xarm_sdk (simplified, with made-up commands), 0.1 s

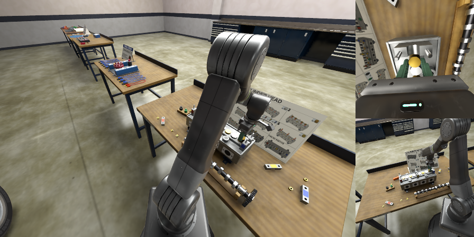R 377 -373 159, 0 1 -100, -62 79 1, 32. Base. Camera -85 -3 703, 75 -1 -66, -2 -100 0
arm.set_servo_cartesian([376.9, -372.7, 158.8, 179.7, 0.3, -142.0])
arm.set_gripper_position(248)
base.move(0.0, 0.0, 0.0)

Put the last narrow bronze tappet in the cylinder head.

arm.set_servo_cartesian([377.1, -372.8, 153.7, 179.7, 0.3, -142.0])
arm.set_gripper_position(1)
base.move(-0.1, 0.0, 0.0)
